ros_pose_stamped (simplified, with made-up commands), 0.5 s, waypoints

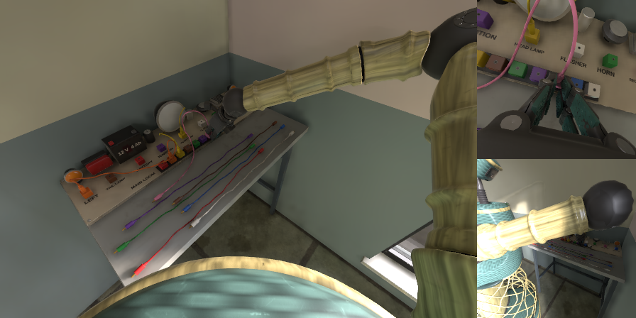R 751 127 49, 37 44 -82, 77 -64 0, 11. Base. Camera 130 2 566, 68 2 -74, 3 -100 0
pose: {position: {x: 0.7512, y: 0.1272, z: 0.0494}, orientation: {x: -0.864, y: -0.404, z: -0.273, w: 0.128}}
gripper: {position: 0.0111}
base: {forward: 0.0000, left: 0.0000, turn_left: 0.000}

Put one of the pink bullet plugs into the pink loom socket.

pose: {position: {x: 0.7516, y: 0.1273, z: 0.0495}, orientation: {x: -0.863, y: -0.404, z: -0.275, w: 0.127}}
gripper: {position: 0.0233}
